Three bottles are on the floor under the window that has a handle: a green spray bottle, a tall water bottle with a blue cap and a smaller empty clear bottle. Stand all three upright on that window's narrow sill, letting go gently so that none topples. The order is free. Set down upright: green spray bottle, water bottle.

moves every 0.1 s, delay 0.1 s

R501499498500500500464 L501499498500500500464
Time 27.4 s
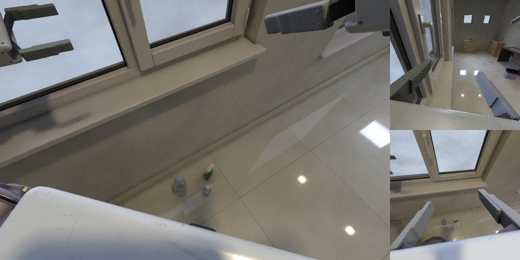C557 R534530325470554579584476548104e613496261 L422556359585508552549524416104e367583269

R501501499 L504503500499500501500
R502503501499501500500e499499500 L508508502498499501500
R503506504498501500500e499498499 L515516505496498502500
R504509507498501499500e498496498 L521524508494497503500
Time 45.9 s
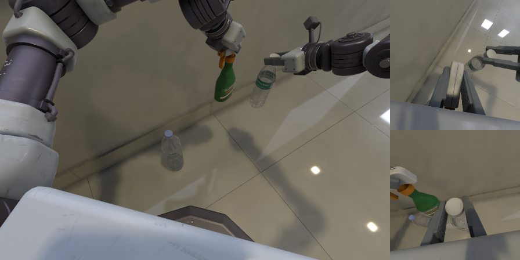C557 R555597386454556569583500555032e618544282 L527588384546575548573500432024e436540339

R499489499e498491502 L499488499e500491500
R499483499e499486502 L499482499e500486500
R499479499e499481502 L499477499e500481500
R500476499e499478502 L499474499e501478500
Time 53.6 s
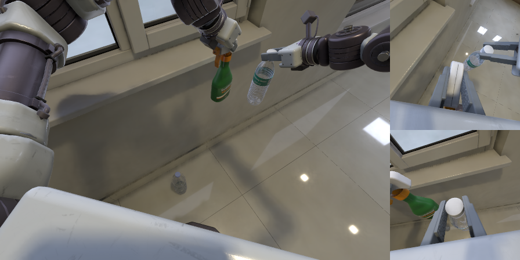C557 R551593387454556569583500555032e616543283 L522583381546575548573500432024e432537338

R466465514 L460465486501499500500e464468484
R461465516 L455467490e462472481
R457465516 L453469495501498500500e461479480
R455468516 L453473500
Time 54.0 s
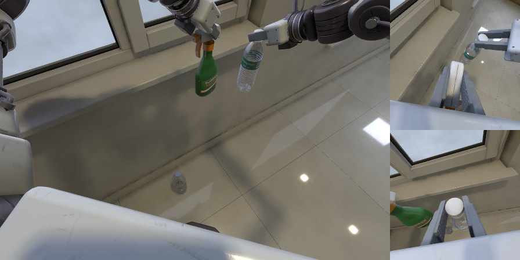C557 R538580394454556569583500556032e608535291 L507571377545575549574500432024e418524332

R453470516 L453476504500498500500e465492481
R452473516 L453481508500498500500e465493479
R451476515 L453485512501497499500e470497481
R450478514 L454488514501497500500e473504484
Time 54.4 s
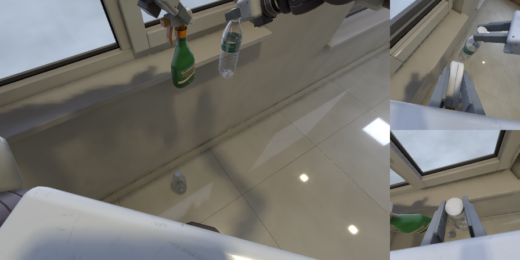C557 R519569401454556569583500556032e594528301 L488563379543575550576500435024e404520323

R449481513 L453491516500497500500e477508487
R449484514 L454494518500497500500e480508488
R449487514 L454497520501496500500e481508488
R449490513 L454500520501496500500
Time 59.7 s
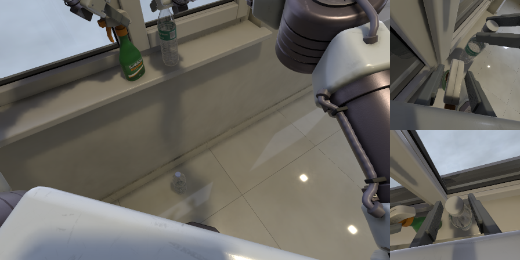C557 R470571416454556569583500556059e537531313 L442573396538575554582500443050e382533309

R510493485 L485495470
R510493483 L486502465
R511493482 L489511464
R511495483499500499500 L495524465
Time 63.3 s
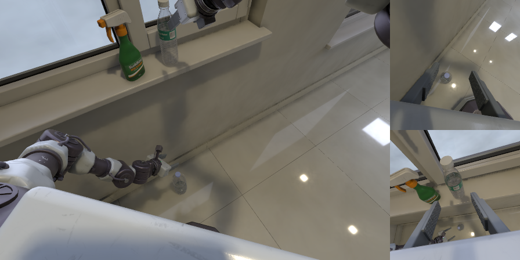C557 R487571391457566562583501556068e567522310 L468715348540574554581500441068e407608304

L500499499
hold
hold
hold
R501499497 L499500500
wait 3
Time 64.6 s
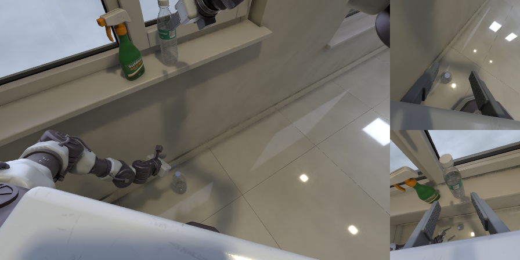C557 R487572391457566562583501556068e567522310 L468716349540574554581500441068e408608304

R501523499e499525501 L501523499e503524500
R501528498e499527502 L500527499e505527499
R501525498e499526501 L500525500e504525499
R501522498e499524501 L500521500e502523500
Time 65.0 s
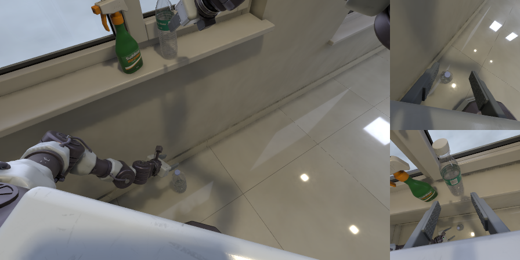C557 R487573391457566562583501556068e567523310 L468717349540574554581500441068e408609304

R501520498e498523501 L501520499e501522501
R501521498e498524501 L501521499e501523501
R501522498e498524501 L501522499e501524501
R501523499e498525501 L500522500e501524500
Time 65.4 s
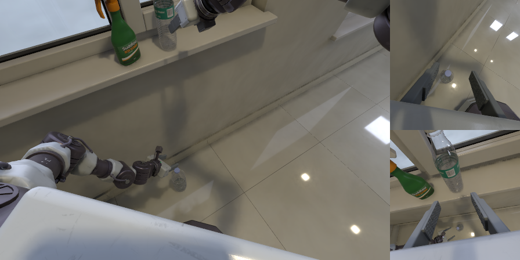C557 R487573391457566562583501556068e567523310 L468718349540574554581500441068e409609304

R501521499e498524501 L500521499e501523500
R501520498e498523501 L500520499e501522501
R501521498e498523501 L501521499e502522501
R501521498e498523501 L500521500e501523501
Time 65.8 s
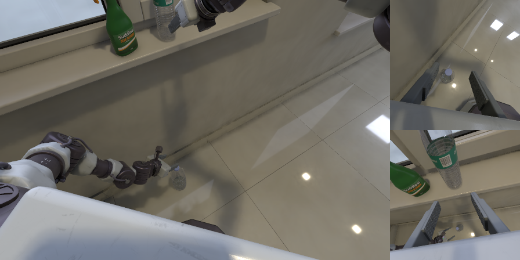C557 R487573391457566562583501556068e567523310 L468717349540574554581500441068e409609303

R501522499e498525501 L501522499e501524500
R500522499e498525501 L500522499e501524500
R500521498e498524501 L500521499e501522501
R501520498e499523501 L500520500e501522501
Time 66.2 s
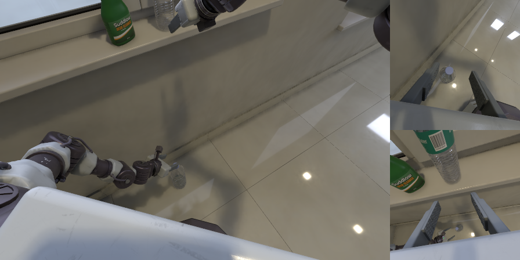C557 R487573391457566562583501556068e567523310 L468718349540574554581500441068e409609304

R501520498e499523501 L501520500e501522500
R501520499e498523501 L501520499e501522500
R501521499e498523501 L500521499e501523500
R501521499e498523500 L500520500e501522501
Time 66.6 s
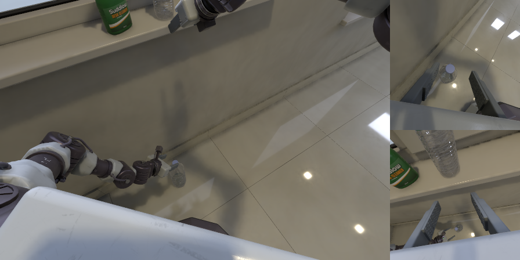C557 R487573391457566562583501556068e567523310 L468718349540574554581500441068e409609304

R501521498e499523500 L500521500e501523501
R501521498e499524501 L500521499e501523501
R501520498e498523501 L500520499e500522501
R500517499e498521500 L500516499e498520502
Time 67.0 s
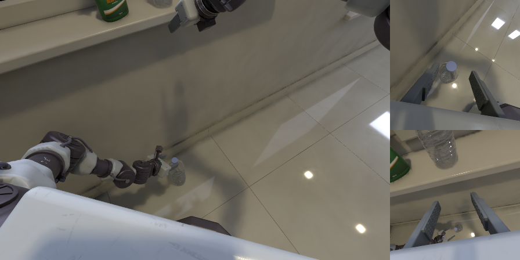C557 R487573391457566562583501556068e567523310 L468717349540574554581500441068e409609304

R500511499e497516500 L501511500e498515502
R501505499 L500506499e499509501
hold
hold
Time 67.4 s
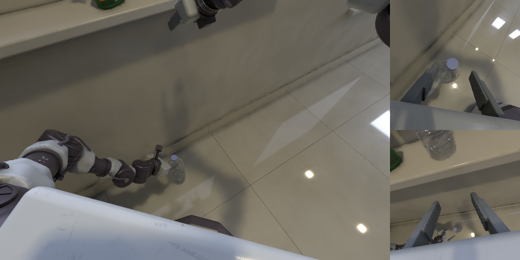C557 R487571391457566561583501556068e567522310 L468715349540574554581500441068e407608304

hold
hold
L502504503
L504510508500500500487
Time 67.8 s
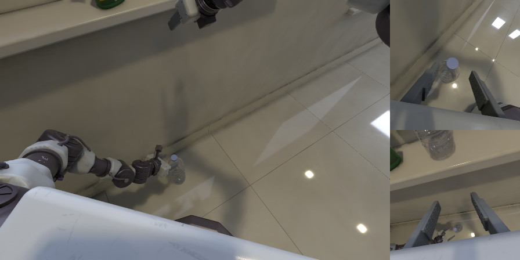C557 R487571391457566562583501556068e567522310 L468716349540574554581500441068e407608304

L505516513
L506520517
L507520517501500501500
L508518514
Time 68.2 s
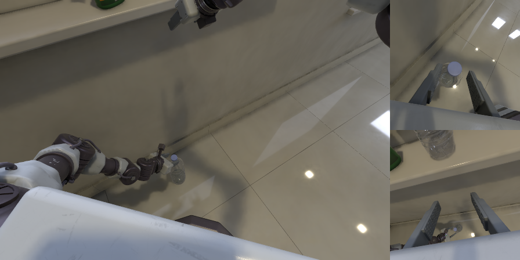C557 R487571391457566562583501556068e567522310 L470723355540574554581500441055e414612304

L507513510
R500499498 L505509507500500500472
L503505504
L502503501
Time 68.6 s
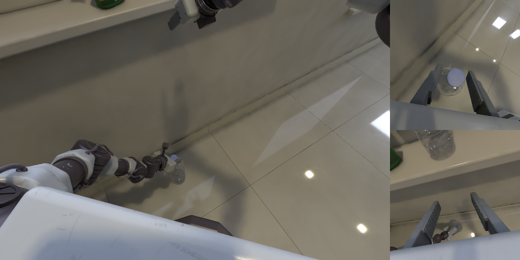C557 R487571391457566562583501556068e567522310 L472728359540574554580500440050e423617302

hold
hold
hold
L499493500
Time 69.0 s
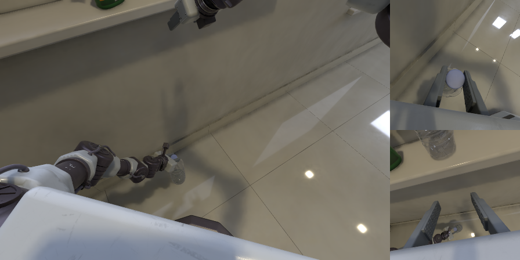C557 R487571391457566562583501556068e567522310 L473729359540574554580500441032e425618302

L498486499
L497474499
L494464498
L488456497
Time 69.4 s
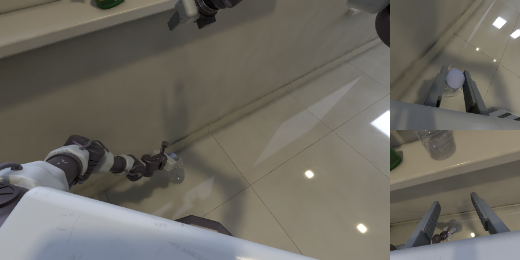C557 R487571391457566562583501556068e567522310 L472724358539574554580500441032e420614304

L483451495
L478447493
L475447492e457459503
L472449491e460460498
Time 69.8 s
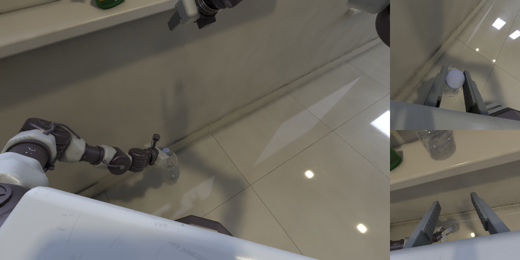C557 R487571391457566562583501556068e567522310 L464703356539574554581500441032e402600308

L471449490
L469449490
L469451490500501500500
L468451490
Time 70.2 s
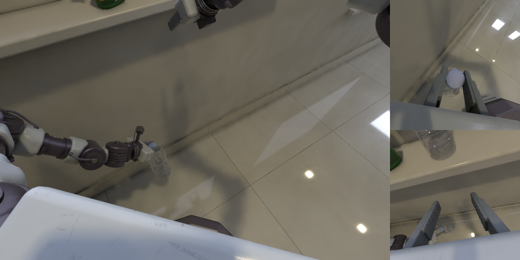C557 R487571391457566562583501556068e567522310 L452684352539574554580500441032e386584305

L469451489
L469451489
L468451489
L468451489
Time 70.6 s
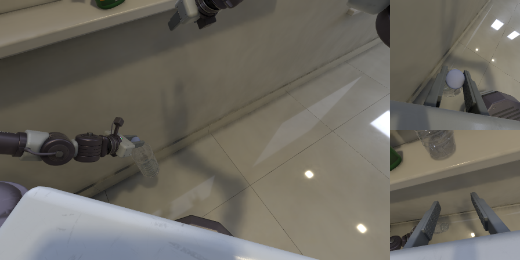C557 R487571391457566561583501556068e568522310 L441667349540575554580500440032e372568294

L469451489
L470450488
L471449488
L472449488e487477448
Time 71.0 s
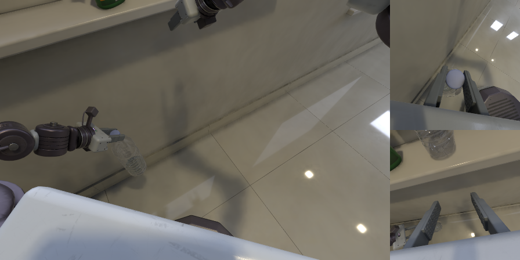C557 R487571391457566561583501556068e568522310 L427646344540574554580500440032e362554276

L474450488e493483451
L477453489e496487455
L480456490500501500500
L485462493
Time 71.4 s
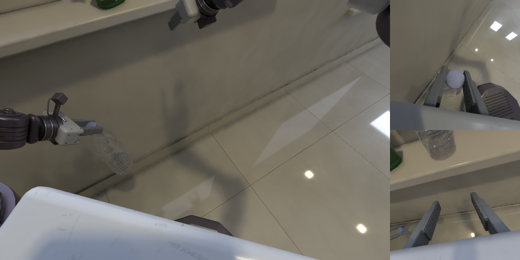C557 R487571391457566562583501556068e568522310 L417627339540574554580500440032e359545255

L489469494
L493477496
L495483497
L498489498
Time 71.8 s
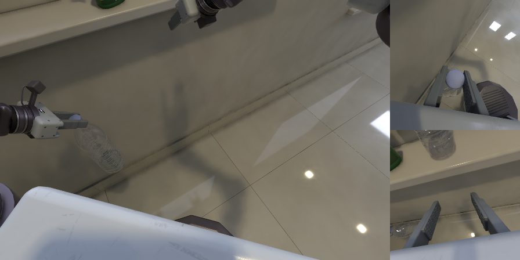C557 R487571391457566562583501556068e568522310 L413616337540575553580500439032e359542246

hold
hold
hold
hold
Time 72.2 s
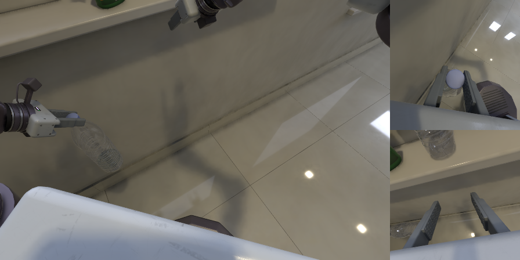C557 R487571391457566562583501556068e568522310 L413614337540575553580500439032e359541245

hold
R501497499 L500497499
R501494499e498495501 L500494499e500497501
R501490498e498491501 L500490499e500493501
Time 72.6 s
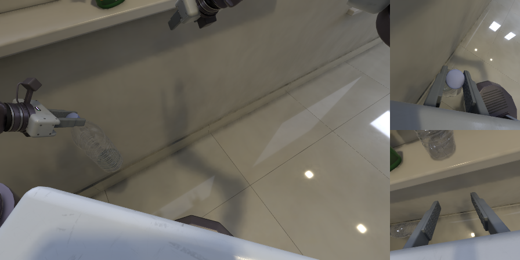C557 R487571391457566562583501556068e568522310 L412614337540575553580500439032e359541245

R501487498e498488501 L501486499e500488501
R501485498e498486501 L501483498e500485501
R501481499e498482501 L501479499e500481501
R501477499e497479501 L500476499e500478501
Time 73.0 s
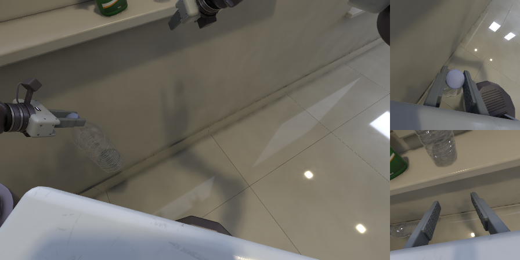C557 R487571391457566562583501556068e568523310 L413614337540574553580500439032e359542244

R501475498e497478501 L500474499e500478501
R501471498e497475500 L501470499e500477500
R500472498e497476500 L501471499e500477500
R501476499e497479501 L501475498e500478501
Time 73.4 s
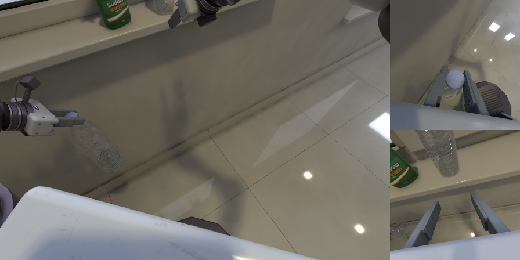C557 R487570391457566562583501556068e568522310 L413612337540574553580500440032e359542244

R501478499e498480501 L501478499e500479501
R501478499e498480501 L501477499e500479501
R501479498e498480501 L501478499e500479501
R501478498e498480501 L501477498e500479501
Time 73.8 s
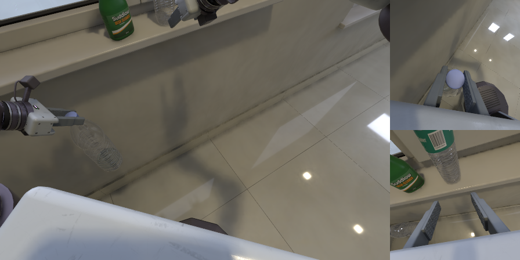C557 R487570391457566562583501556068e568521310 L413612337540575553580500439032e359541244

R501478498e498480501 L501477499e500479501
R501478499e497480501 L500477499e500480501
R501479498e497481501 L500478499e500480501
R500480498e497482501 L501480499e500481501
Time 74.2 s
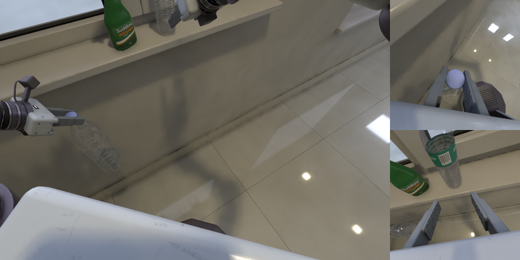C557 R487570391457566562583501556068e568522310 L412612337540575553580500439032e359542244

R500481498e498483501 L501481499e500482502
R501480499e498482501 L501479498e500482501
R501479499e498481501 L500478499e500480501
R501477498e498480501 L501477498e500479501
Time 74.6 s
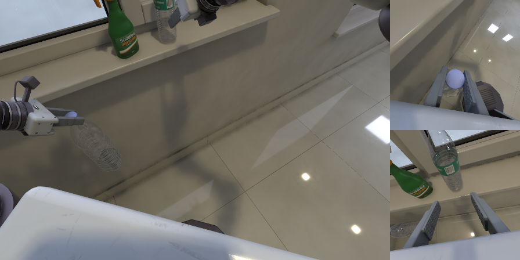C557 R487570391457566562583501556068e568522310 L413612337540574553580500439032e359542244

R501478498e498480501 L501477498e500479502
R501478498e498479501 L501476498e500479501
R501476498e497478501 L500475499e500478501
R501477498e497479501 L501477499e500478502
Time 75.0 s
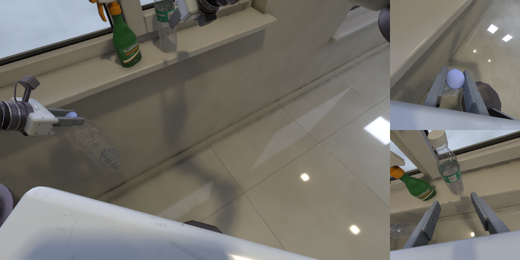C557 R487570391457566562583501556068e568522310 L413613337540574553580500439032e359542244

R501478498e497480501 L501478499e500479502
R501478499e497480501 L501477498e500480501
R501477499e497480501 L501476499e500479501
R501479498e498481501 L501479498e500480501
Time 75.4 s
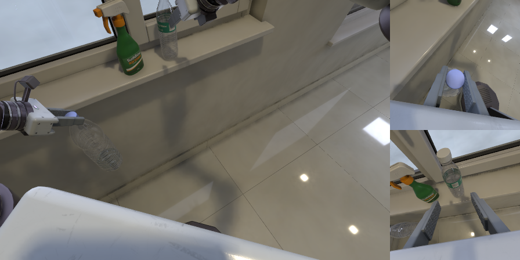C557 R487569391457566562583501556068e568522310 L413612337540574553580500439032e359542244

R501480498e498481501 L501479499e500480502
R501479498e498481501 L501478499e500480501
R501479498e497481501 L501477499e500480501
R501480498e498482501 L501479498e500481501
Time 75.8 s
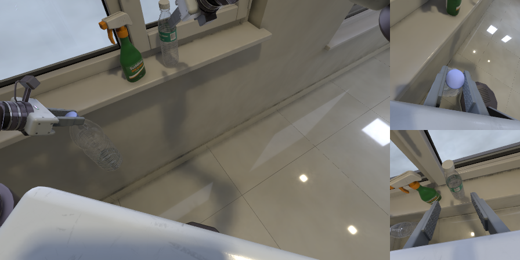C557 R487570391457566562583501556068e568521310 L413613337540574553580500439032e359541244

R501478498e497481501 L500478498e500481501
R501478498e497481501 L500478498e500481501
R501479498e497481501 L501478499e500481501
R501480498e497482501 L501479499e500481502
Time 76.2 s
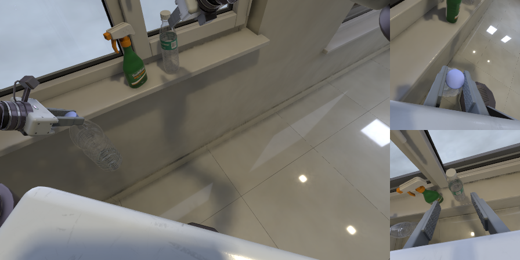C557 R487569391457566562583501556068e568521310 L412612337540575553580500439032e359542244

R501481498e497482501 L501480499e500482502
R501481498e498483501 L501480498e500482501
R501480498e498482501 L501479498e500481501
R502480498e498482501 L501479498e500481502
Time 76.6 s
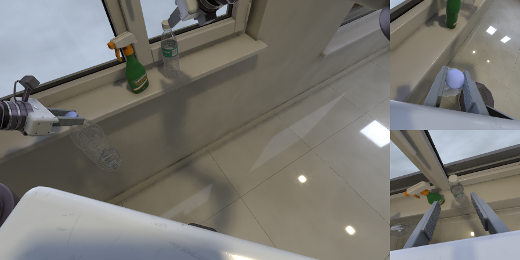C557 R487569391457566562583501556068e568521310 L413612337540574553580500439032e359542244

R502480498e497482501 L501479498e500481502
R501481498e497483501 L501480498e500482502
R501480499e497482502 L501480499e500482502
R501478498e497480502 L501478499e500480502
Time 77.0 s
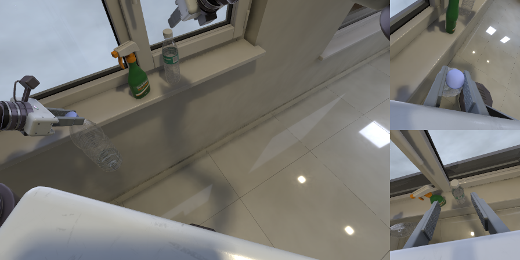C557 R487569391457566562583501556068e568521310 L413612337540575553580500439032e359542244

R501477498e497479501 L501476499e500478502
R501479498e497481501 L501478498e500479501
R501482498e497483502 L501481498e500481502
R501485498e498485502 L501484498e500482503
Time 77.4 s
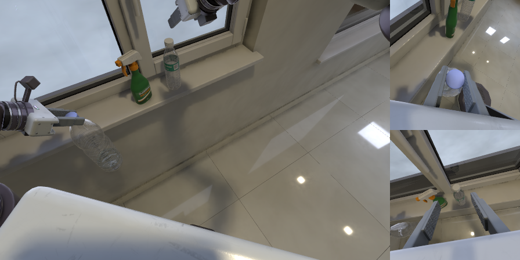C557 R487570391457566562583501556068e568521310 L413613337540575553580500439032e359541244

R501489498e498489502 L500488498e500487503
R502493498e498494501 L500492498e499493503
hold
hold
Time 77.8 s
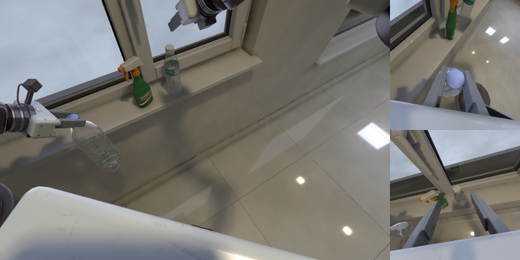C557 R487572391457566561583501556068e568522310 L412615337540575553580500439032e359542244

L501496498
L500490497
R501498498 L499482496
L498471496
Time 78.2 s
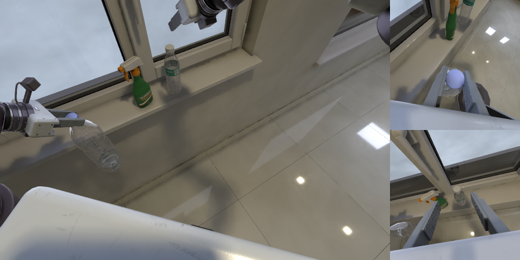C557 R487572391457566562583501556068e568522310 L412613337540575553580500439032e359541243

L496462497501499500500
L493452499501498500500
L491446502500497500500
L487444508500495500500e500496506
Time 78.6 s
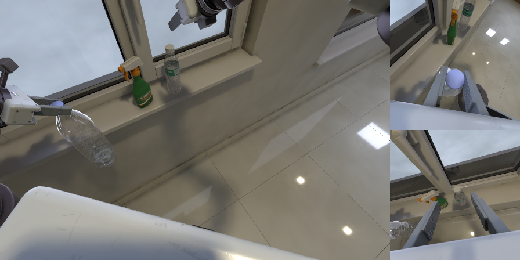C557 R487571391457566562583501556068e568522310 L410600336540574554580500441032e360538239

L484446515500493500500e499497516
L481452523501491500500
L478461529500489500500
L475471536501486500500
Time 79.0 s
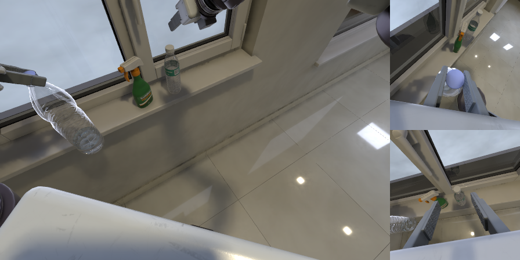C557 R487572391457566562583501556068e568522310 L403578343534575558586500449032e360536243

L473481540501484500500
L473492540501484500500
L475500535500485500500
L480507527500489501500
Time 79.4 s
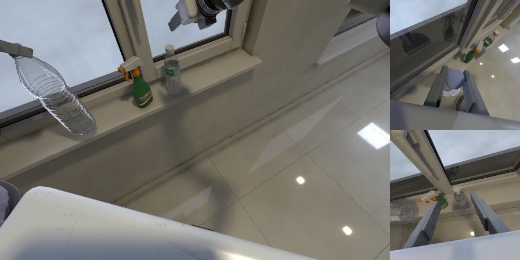C557 R487572391457566562583501556068e568522310 L392572359522574563595499468032e360537257

L485511519501492501500
L492516509
L497518502
L500517498
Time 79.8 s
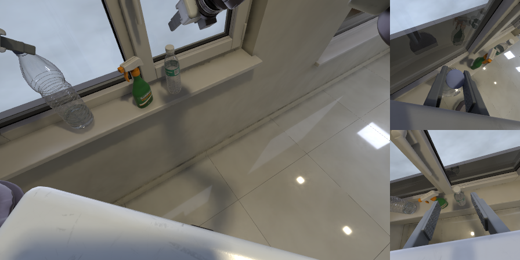C557 R487572391457566562583501556068e568522309 L387578366516574565597500477032e360538262

L501513498
L501509498
L502505499
hold
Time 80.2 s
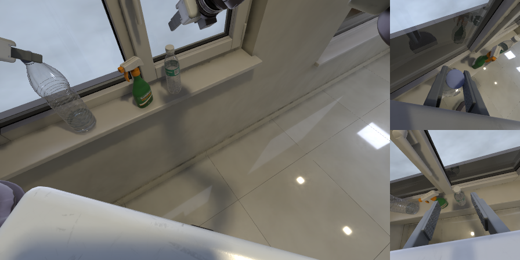C557 R487572391457566562583501556068e568522310 L386583366516574565597500477032e360538261

L501500498
hold
hold
hold
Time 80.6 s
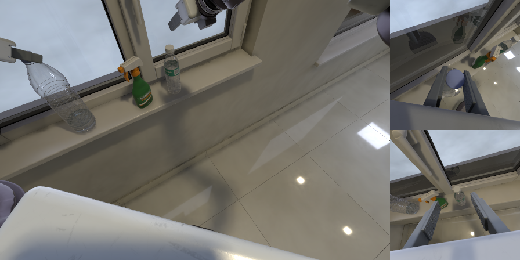C557 R487572391457566562583501556068e568522310 L386583366516574565597500477032e360538261

L501498498500500500500
hold
hold
hold
